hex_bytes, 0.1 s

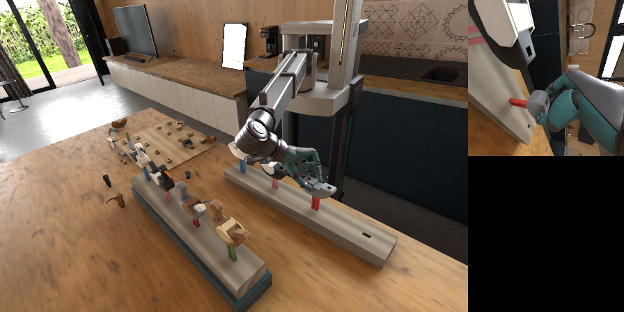R 173 487 571, 46 74 -49, 72 1 69, 26, tips 16 25 122, 24 65 123, 7 66 123, -8 29 64, -17 31 56. Base. Camera 1541, -6 54 84, 99 11 0

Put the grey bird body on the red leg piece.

80E80180D800800800E29800800800800800800800800800800800800800800800800800800
